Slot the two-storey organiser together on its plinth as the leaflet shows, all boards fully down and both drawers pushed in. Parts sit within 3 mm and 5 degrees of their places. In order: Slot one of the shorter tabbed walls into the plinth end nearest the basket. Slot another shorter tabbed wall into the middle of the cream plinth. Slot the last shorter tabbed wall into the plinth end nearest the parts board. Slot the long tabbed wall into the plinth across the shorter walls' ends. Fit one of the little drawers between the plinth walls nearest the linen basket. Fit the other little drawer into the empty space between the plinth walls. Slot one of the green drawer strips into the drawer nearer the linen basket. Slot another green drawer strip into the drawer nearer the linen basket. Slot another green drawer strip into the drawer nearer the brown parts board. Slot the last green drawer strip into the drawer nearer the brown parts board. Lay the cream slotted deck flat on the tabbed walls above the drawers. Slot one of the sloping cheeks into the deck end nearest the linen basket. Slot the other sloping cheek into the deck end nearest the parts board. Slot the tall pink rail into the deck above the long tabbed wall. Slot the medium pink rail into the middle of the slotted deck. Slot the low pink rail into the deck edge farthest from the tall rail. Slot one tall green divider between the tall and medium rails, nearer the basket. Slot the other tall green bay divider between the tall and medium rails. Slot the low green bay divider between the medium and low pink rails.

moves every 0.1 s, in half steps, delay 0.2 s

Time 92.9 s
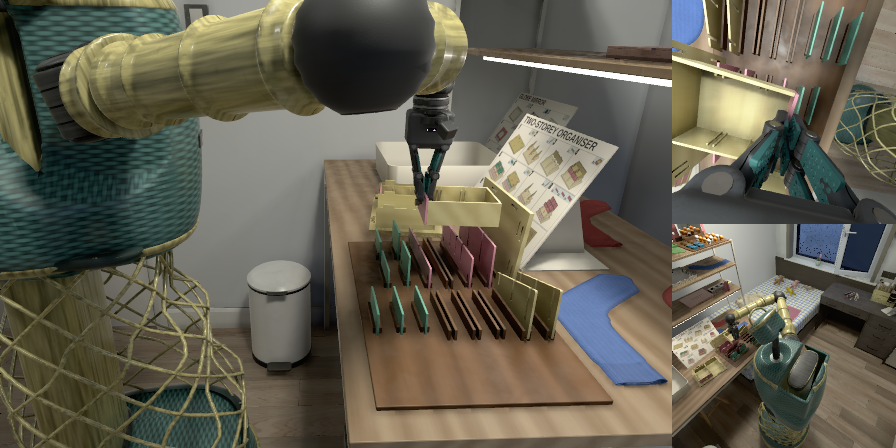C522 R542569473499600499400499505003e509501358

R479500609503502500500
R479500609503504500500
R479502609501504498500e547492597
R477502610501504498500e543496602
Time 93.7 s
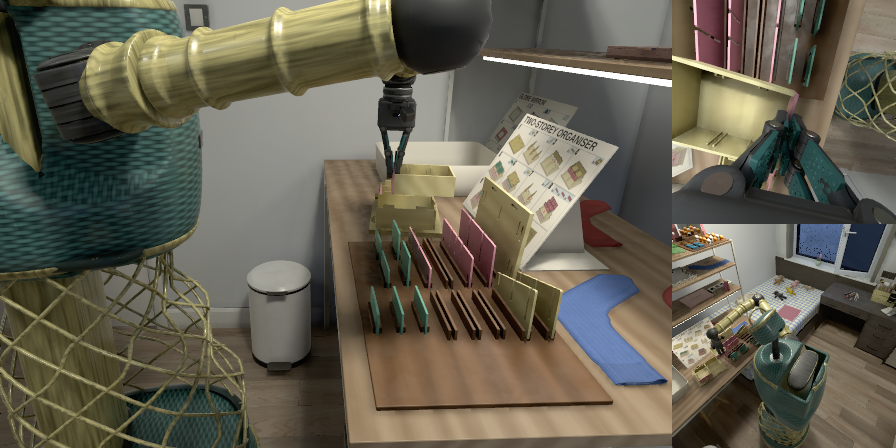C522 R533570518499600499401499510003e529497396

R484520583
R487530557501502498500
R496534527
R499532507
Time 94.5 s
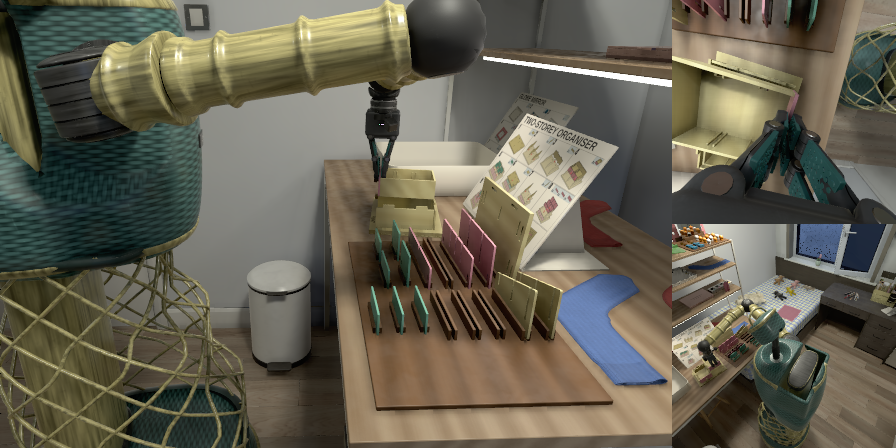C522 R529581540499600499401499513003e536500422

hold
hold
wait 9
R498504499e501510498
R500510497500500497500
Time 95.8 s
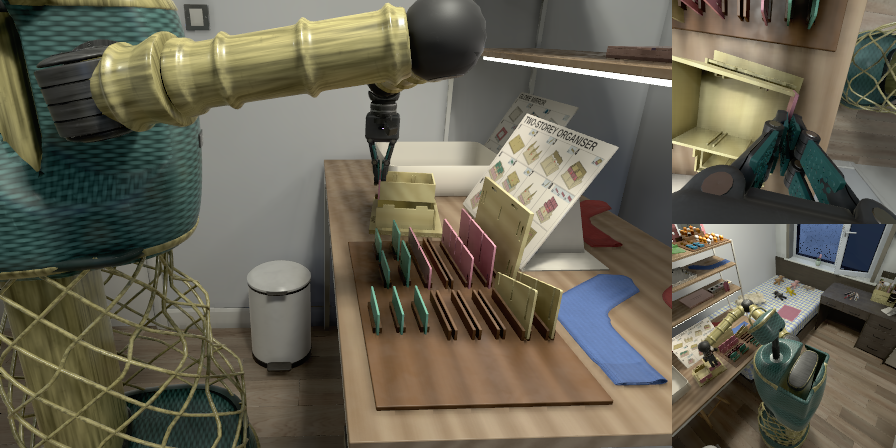C522 R529582540499600499401499513003e536501422

R501514498
R500512500
R499514502
R499516502
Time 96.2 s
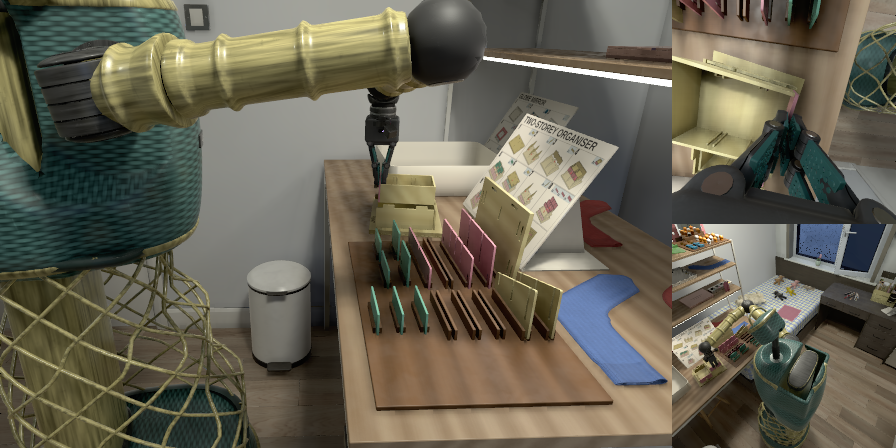C522 R529584540500600499401500513003e536503422

R500524500
R500532500
R500536500
R500534500
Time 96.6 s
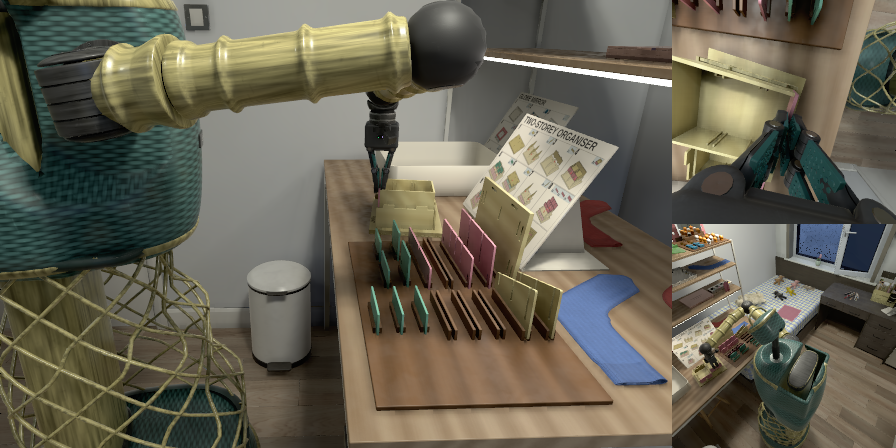C522 R529589540500600499401500513003e537505423

R498532499
R497530500
R499524502
R500516500
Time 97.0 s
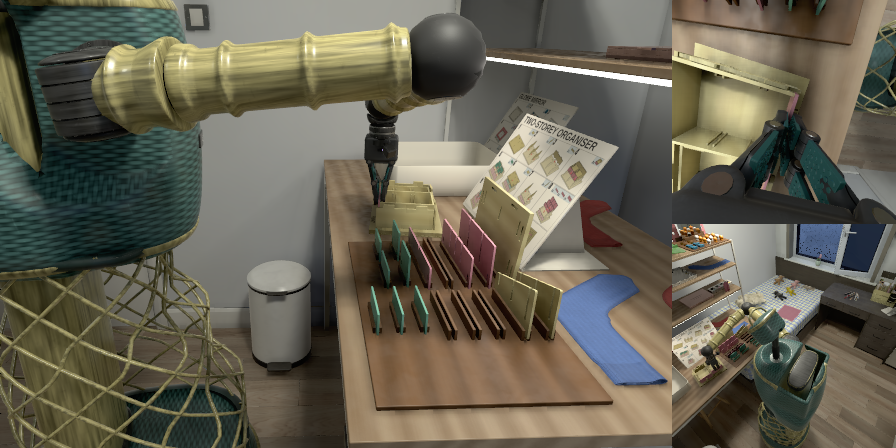C522 R529596540500600499401500513003e537508423

R500506500
hold
hold
hold
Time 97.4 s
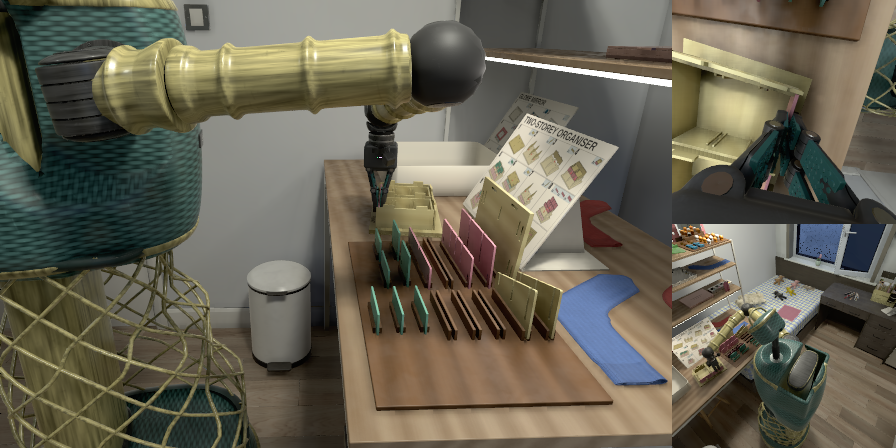C522 R529600540500600499401500513003e537510424

hold
hold
R500502500500500500516
hold
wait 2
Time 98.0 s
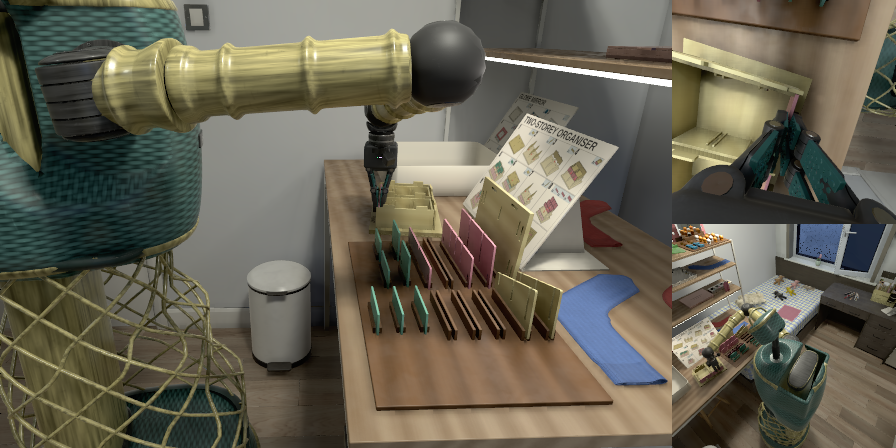C522 R529600540500600499401500513018e537510424

R500496500
R500482500e499498494
R498468499
R498456483500498500500
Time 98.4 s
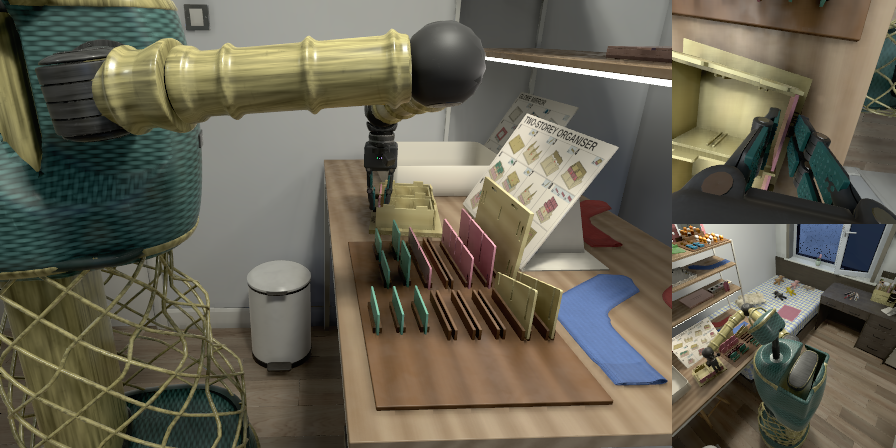C522 R529599540500600499401500513022e537510424

R499448460
R497458431500496500500
R496476409500492500500
R497490399499492502500e477498399
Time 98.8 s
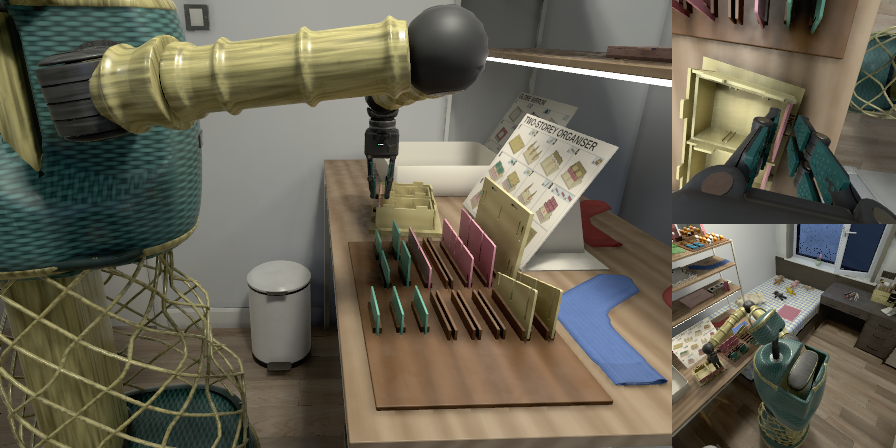C522 R529589534501600500401501511022e536506418

R496496397499494502500e472506398
R496500397499494502500e467500398
R496502397499494502500e461500399
R496504397497496500500e458508399
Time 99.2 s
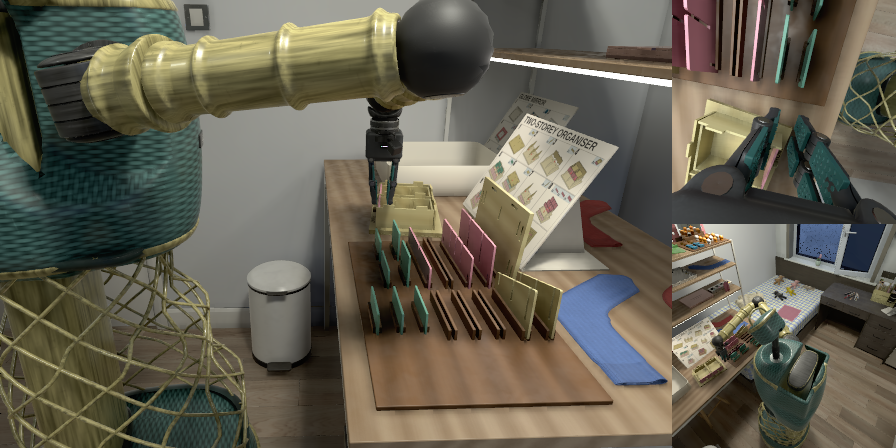C522 R528587509500600500400500505022e529504391

R496504397497496500500
R495506398499494502500
R495508398499494502500
R497510399500494500500e434514403
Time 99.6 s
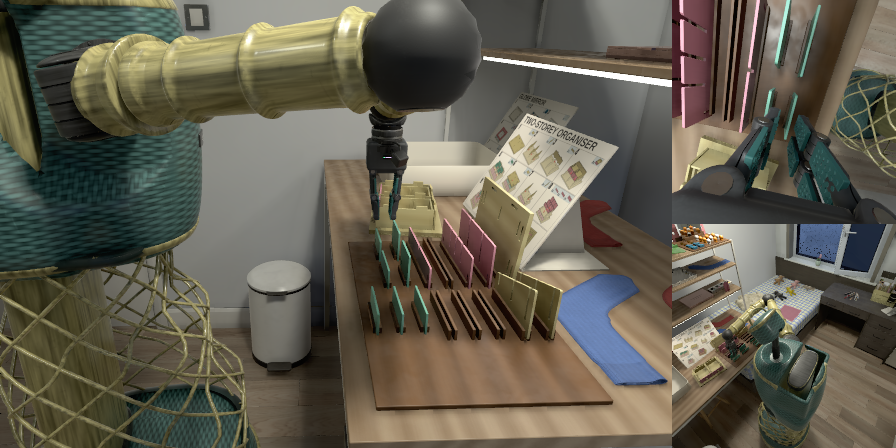C522 R526588486500600499400500501022e518505369

R498514403498492499500e435520411
R498522423e449518436
R498530449499498502500e466518459
R499532476e485518483
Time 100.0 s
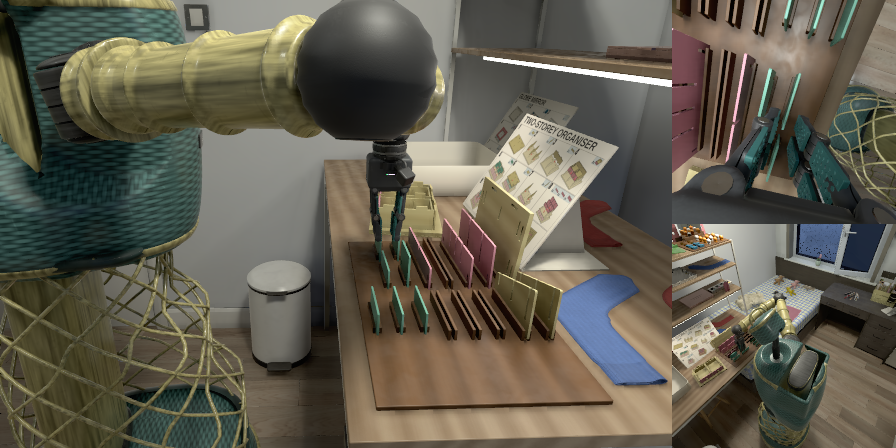C522 R526591467500600500400500497022e507508353

R501528493
R500518500
hold
hold
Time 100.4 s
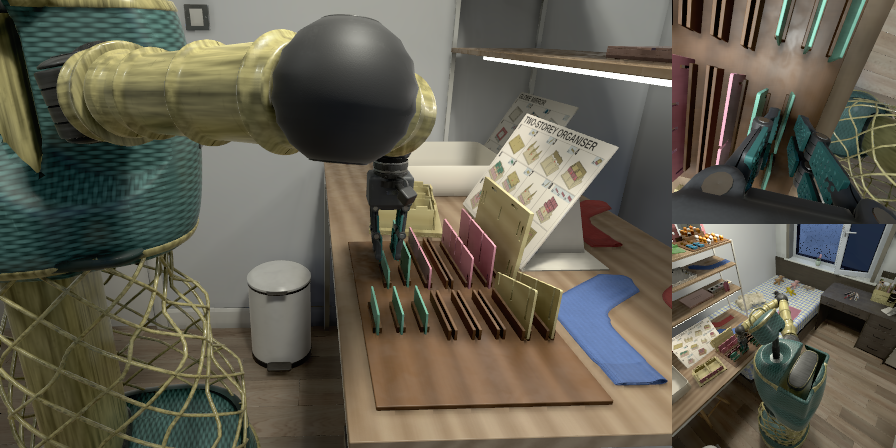C522 R526597462499600499400499496022e502511347

hold
hold
R500514500
R500528500
R500532500
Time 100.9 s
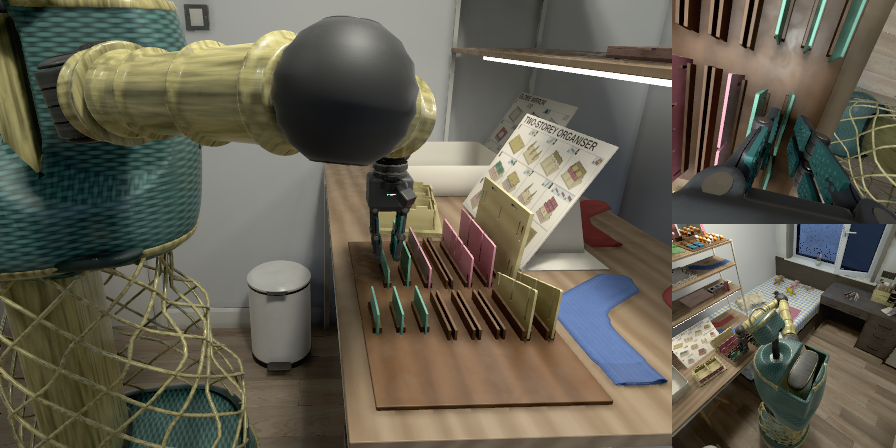C522 R525598462500600499400500496022e502512347

R500528500
R499516502
hold
hold
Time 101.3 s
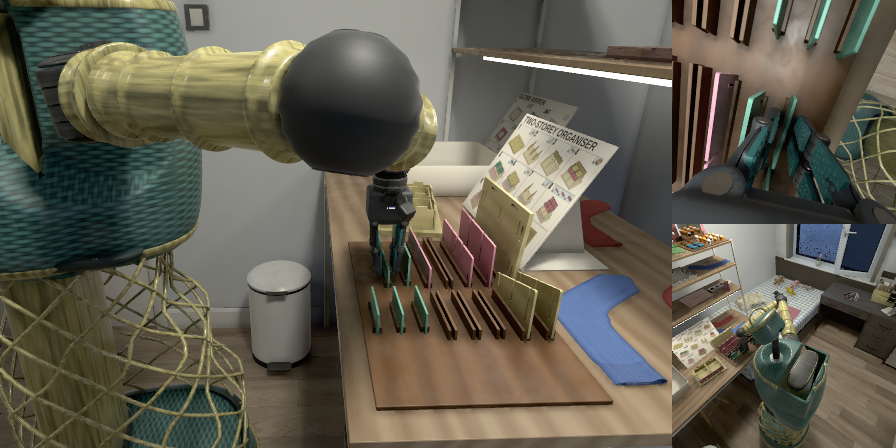C522 R525604462499600499400499496022e503514348

R498500499500500500478
hold
hold
hold
hold
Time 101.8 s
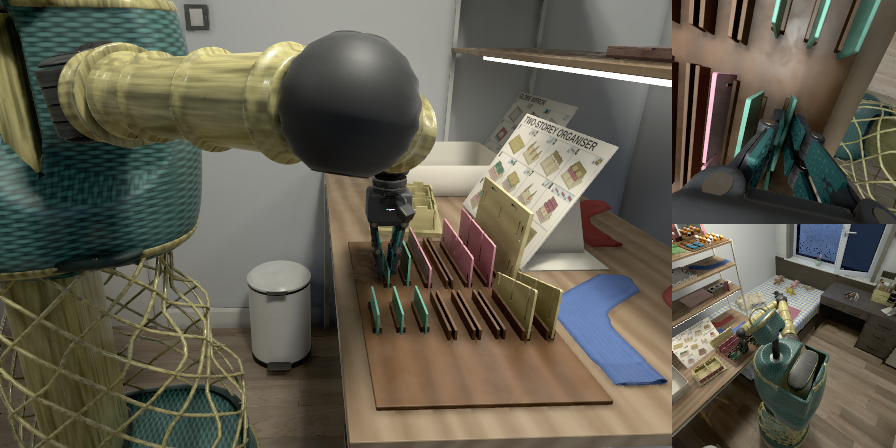C522 R525605461499600499400499496003e503514348

hold
R500482503
R500462503
R501442506e496480499
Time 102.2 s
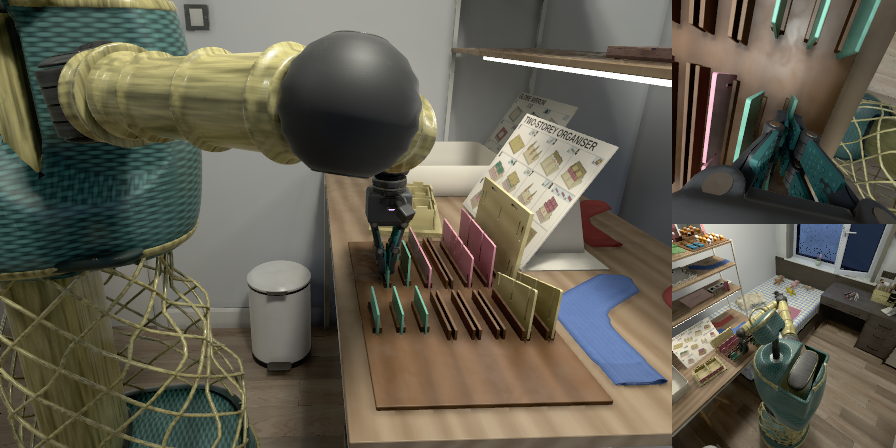C522 R525604461499600499400499496003e503514348

R503430513500502500500e499476502
R508426535499504502500e518466522
R513426560499504502500e538460549
R520442580498504499500e551462570
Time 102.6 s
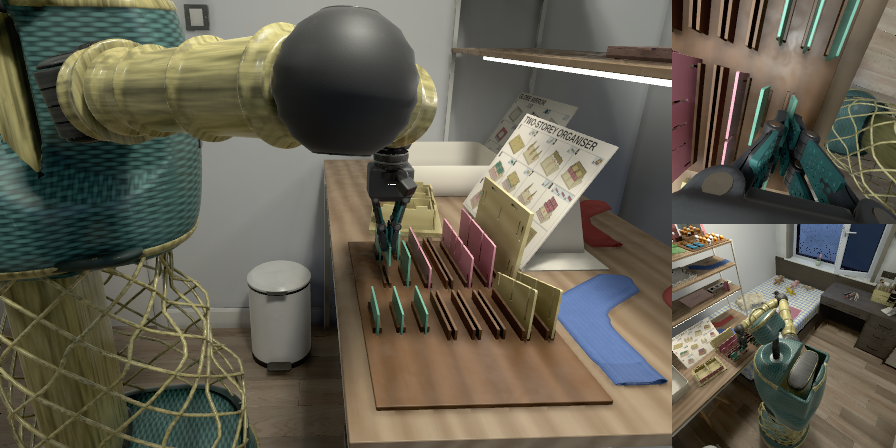C522 R526589465500600500400500498003e504508350

R524462594498506499500e560472585
R527480600500506500500
R527492600
R526496601501504498500
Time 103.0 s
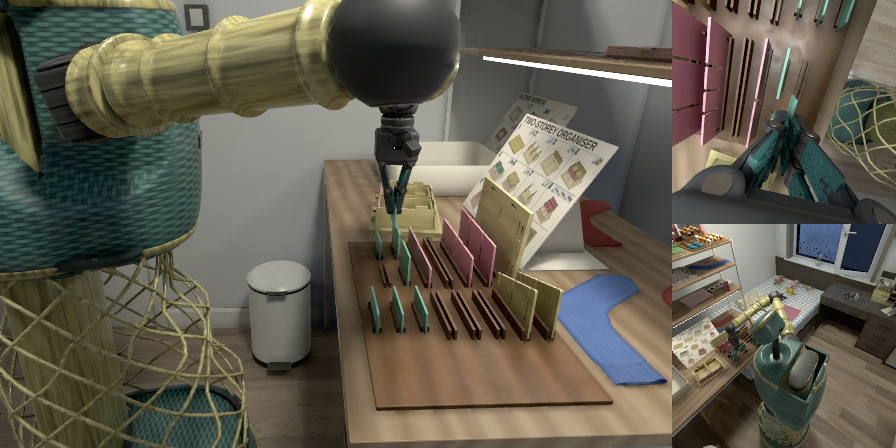C522 R531580482500600498400500501003e513502362

R525498603501504498500e548500596
R526500604501504498500
R528502602501504498500
R526502601501504498500
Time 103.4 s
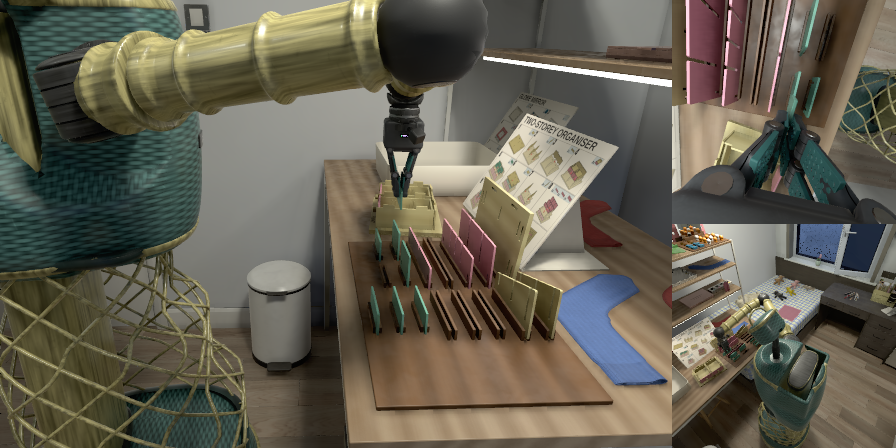C522 R537579504499600498400499504003e525499384

R526500601
R526500601503504500500e523506596
R527502600e520514593
R529502601501504498500e516512595
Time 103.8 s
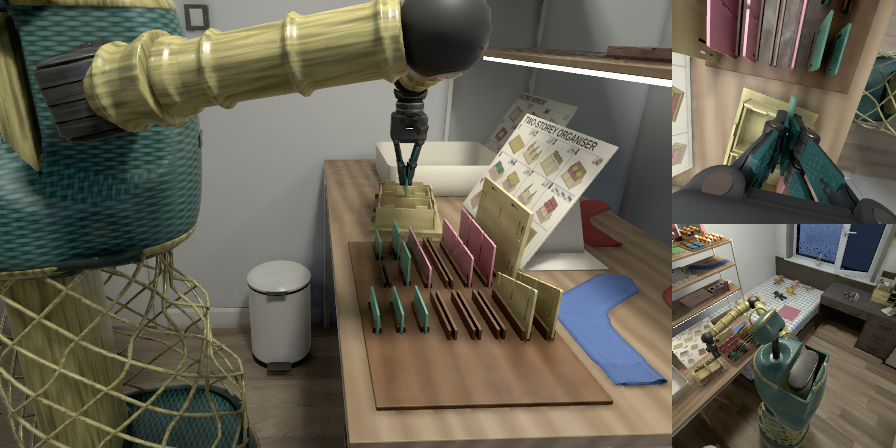C522 R543579527499600498400499507003e533499407

R529502601501504498500
R527506600501504498500
R527510594501504498500
R522516574503504497500
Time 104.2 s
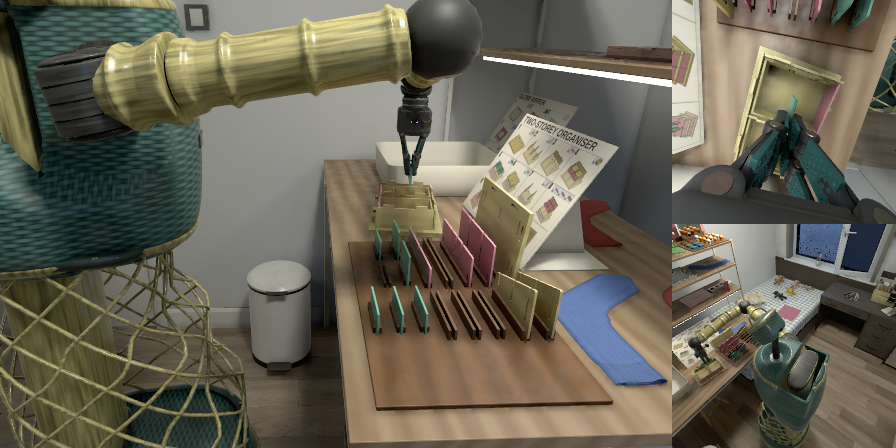C522 R549579549499600498401499510003e537501429

R515522551
R508526525
R503530505
R501530498
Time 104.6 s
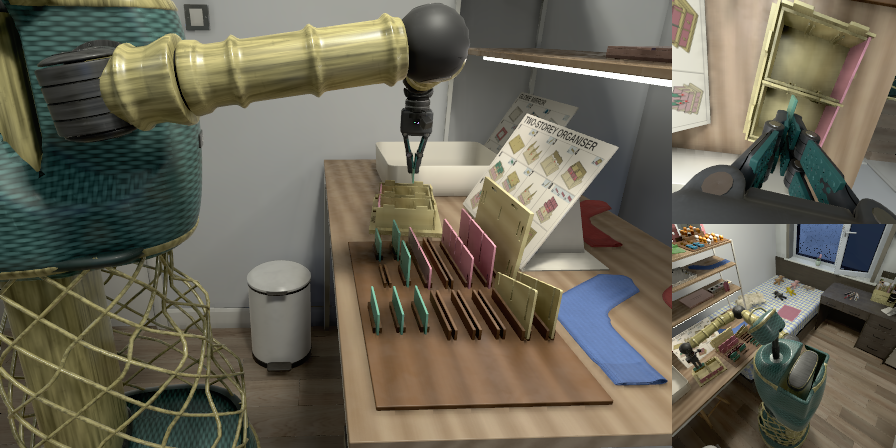C522 R553583564500600499401500512003e537504446

R500526497
R500514500
hold
hold
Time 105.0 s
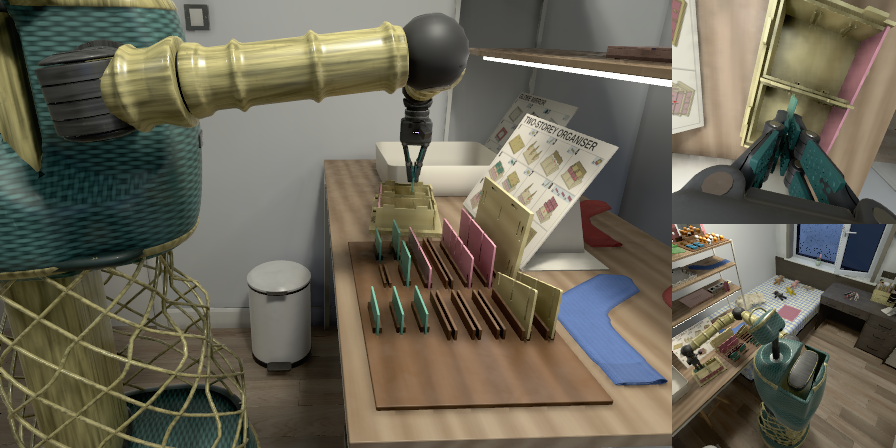C522 R554589564500600499401500512003e537507447

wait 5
R501504498
R501510498
R500514500
R499514502
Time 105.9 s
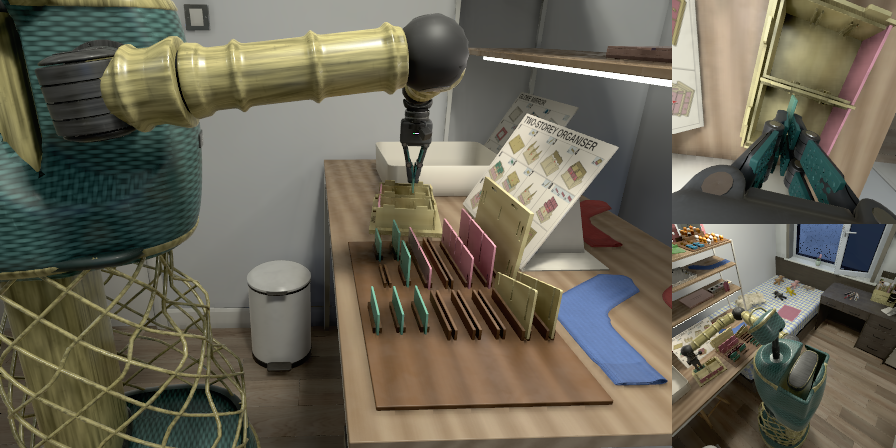C522 R554590564500600499401500512003e538508447

R498514499
R498516499
R500524500e502520504
R500532500
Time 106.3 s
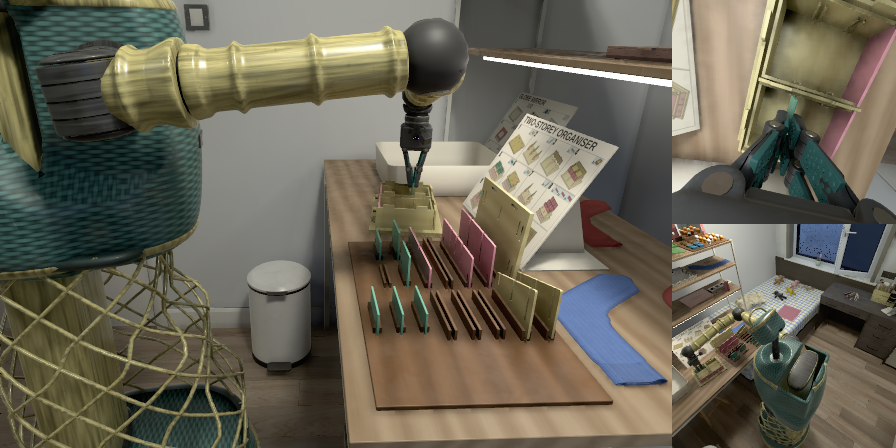C522 R554593564500600499401500512003e538509447

R499532502
R499528502
R499522502
R500514500
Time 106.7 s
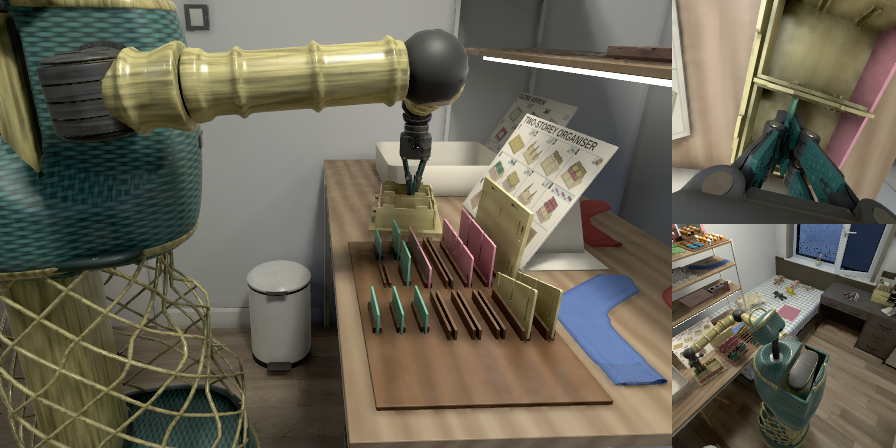C522 R554600564500600499401500512003e538514448

R500506500
hold
hold
R499502502500500500516
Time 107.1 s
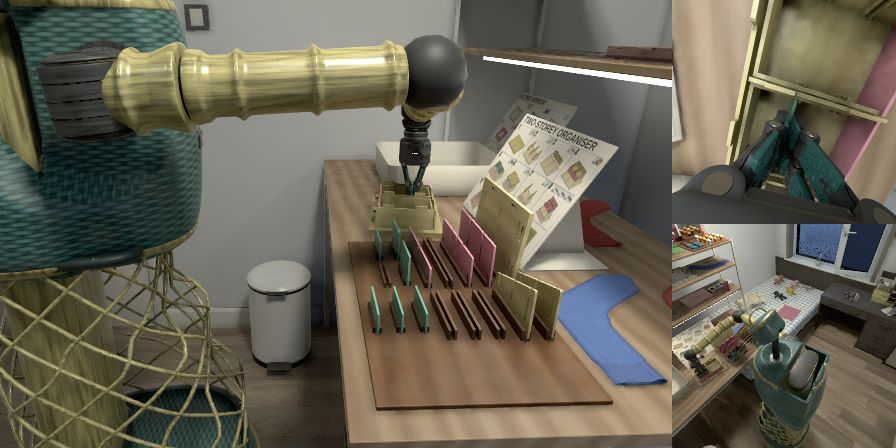C522 R554602564500600499401500512003e538515448

hold
R500500500
hold
R500488500
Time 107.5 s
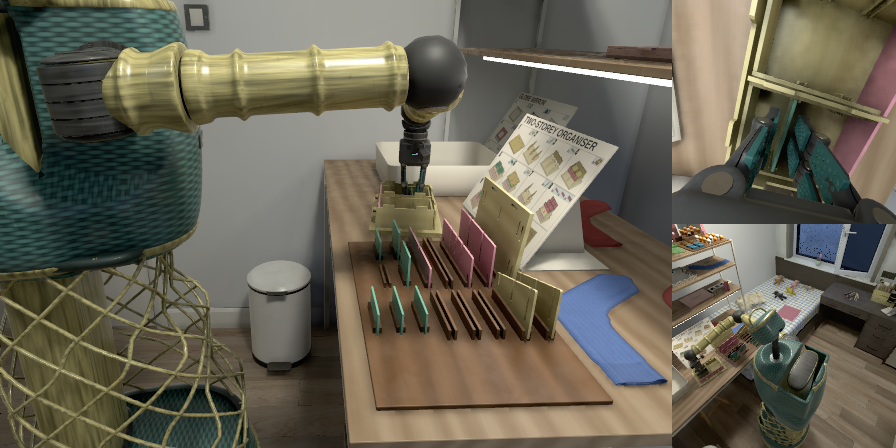C522 R554603564500600499401500512022e538515448

R499472502
R496452492
R492440475
R488444449499498502500
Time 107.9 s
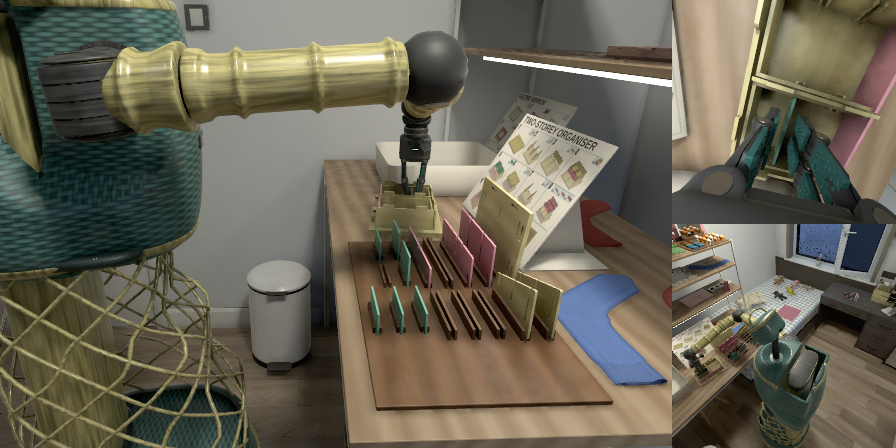C522 R553597563500600499401500512022e538511447

R480458420499496502500
R475476400500496500500e498486398
R473488393500496500500
R472496392499496502500
